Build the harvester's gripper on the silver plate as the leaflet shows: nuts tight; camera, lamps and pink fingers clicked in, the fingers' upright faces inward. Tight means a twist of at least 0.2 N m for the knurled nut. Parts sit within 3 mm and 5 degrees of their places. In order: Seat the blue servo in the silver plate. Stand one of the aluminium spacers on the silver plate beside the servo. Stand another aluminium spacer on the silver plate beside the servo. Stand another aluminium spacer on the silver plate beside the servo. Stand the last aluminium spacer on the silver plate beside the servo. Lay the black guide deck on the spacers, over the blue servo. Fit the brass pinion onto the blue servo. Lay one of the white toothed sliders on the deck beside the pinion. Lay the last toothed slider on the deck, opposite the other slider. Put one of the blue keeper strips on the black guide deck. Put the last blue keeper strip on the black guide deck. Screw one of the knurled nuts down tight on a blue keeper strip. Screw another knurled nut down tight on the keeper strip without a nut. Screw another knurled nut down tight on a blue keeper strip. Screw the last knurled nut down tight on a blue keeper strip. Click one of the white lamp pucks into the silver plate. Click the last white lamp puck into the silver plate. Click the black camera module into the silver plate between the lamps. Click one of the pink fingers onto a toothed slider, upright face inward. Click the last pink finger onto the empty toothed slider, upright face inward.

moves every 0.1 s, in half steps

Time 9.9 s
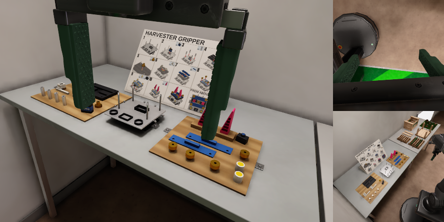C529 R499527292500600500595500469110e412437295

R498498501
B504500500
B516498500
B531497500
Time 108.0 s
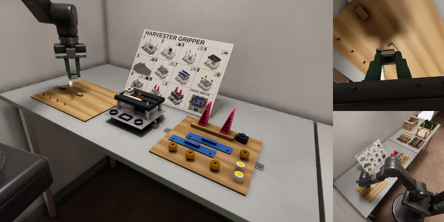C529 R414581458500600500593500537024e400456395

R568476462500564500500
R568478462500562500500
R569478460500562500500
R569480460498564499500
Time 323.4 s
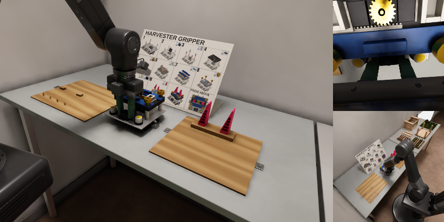C529 R475592404500600500586500449033e437453379

hold
hold
R498496499500500500510
R498496499500500500509
hold
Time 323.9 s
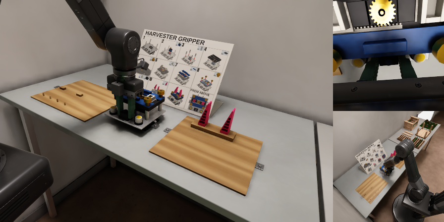C529 R475592405500600500586499449043e437452379

hold
hold
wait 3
R499480498
R499460498500500500504
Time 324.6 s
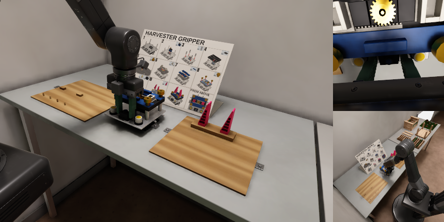C529 R475590405500600500586500449042e436452378

R501442498502506501500
R502436499502512501500
R506432500500522500500
R515432500500532500500
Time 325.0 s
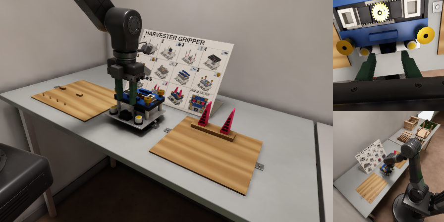C529 R476577404500600500581500441046e431445369

R533432502500540500500
R552434501500546500500
R574446504500552500500
R591460505500556500500
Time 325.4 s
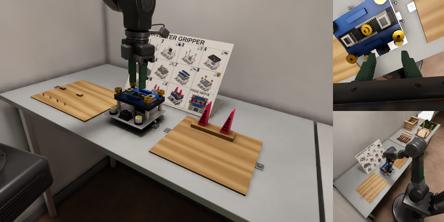C529 R487563405500600501557500418046e431443363

R599480505500558500500
R603496504500560500500
R603510504500560500500
R601518506500560500500
